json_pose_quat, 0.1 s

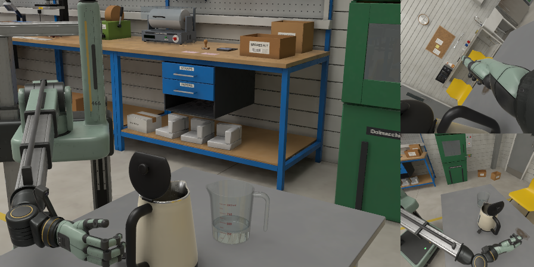R 955 250 173, -9 100 2, 100 9 -4, 0, tips 64 96 79, 23 80 105, 5 84 111, -13 79 106. Camera 1891 242 662, -94 17 -29, 18 98 0
{"arm": {"position": [0.955, 0.250, 0.173], "rotation": [0.534, -0.482, -0.509, -0.472], "gripper": 0.000, "thumb": [0.064, 0.096, 0.079], "index": [0.023, 0.080, 0.105], "middle": [0.005, 0.084, 0.111], "ring": [-0.013, 0.079, 0.106]}}

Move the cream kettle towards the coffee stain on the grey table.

{"arm": {"position": [0.972, 0.225, 0.193], "rotation": [0.476, -0.519, -0.562, -0.434], "index": [0.023, 0.081, 0.105], "middle": [0.005, 0.085, 0.111]}}
